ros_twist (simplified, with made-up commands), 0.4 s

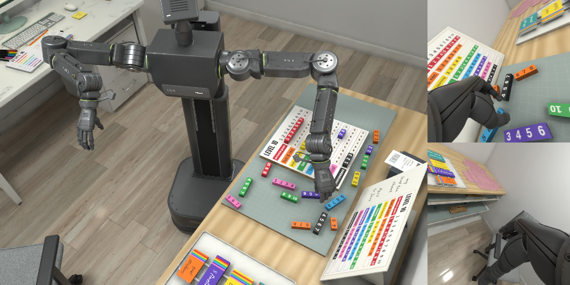R 421 -259 1083, 0 0 -100, 100 0 0, 81, tips 13 -10 103, 18 89 104, 3 90 105, -11 90 102, -24 88 86. L 418 551 897, -1 0 -100, -91 -41 0, 16, tips 13 -20 104, 13 -59 105, 5 -37 62, -9 -34 55, -18 -33 50. Base. Camera 1250 435 2099, -64 -19 -75, -21 97 -8

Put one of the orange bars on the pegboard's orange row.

right_twist: {linear: {x: 0.000, y: 0.000, z: 0.000}, angular: {x: 0.00, y: 0.00, z: 0.00}}
right_gripper: {position: 0.081}
right_thumb: {thumb_x: 0.000, thumb_y: 0.000, thumb_z: 0.000}
right_index: {index_x: 0.000, index_y: 0.000, index_z: 0.000}
right_middle: {middle_x: 0.000, middle_y: 0.000, middle_z: 0.000}
right_ring: {ring_x: 0.000, ring_y: 0.000, ring_z: 0.000}
right_little: {little_x: 0.000, little_y: 0.000, little_z: 0.000}
left_twist: {linear: {x: 0.185, y: -0.092, z: -0.007}, angular: {x: 0.00, y: 0.00, z: -0.65}}
left_gripper: {position: 0.016}
left_thumb: {thumb_x: 0.000, thumb_y: 0.000, thumb_z: 0.000}
left_index: {index_x: 0.000, index_y: 0.000, index_z: 0.000}
left_middle: {middle_x: 0.000, middle_y: 0.000, middle_z: 0.000}
left_ring: {ring_x: 0.000, ring_y: 0.000, ring_z: 0.000}
left_little: {little_x: 0.000, little_y: 0.000, little_z: 0.000}
cmd_vel: {linear: {x: 0.000, y: 0.000}, angular: {z: 0.000}}
